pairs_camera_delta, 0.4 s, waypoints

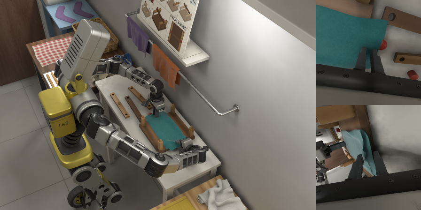R 110 208 1863, -42 -15 90, 24 93 27, 26. L -11 52 2009, -2 71 70, -48 -62 62, 12. Base. Camera 1485, 1 -71 -70

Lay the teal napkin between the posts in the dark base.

R: position x=-1 y=-17 z=-11 rotation rx=+3.2 ry=-1.4 rz=+1.5 | L: position x=+0 y=+1 z=+1 rotation rx=+0.1 ry=+0.0 rz=+0.0 grip=-1 | base forward=+0 left=+0 turn_left=+0.0
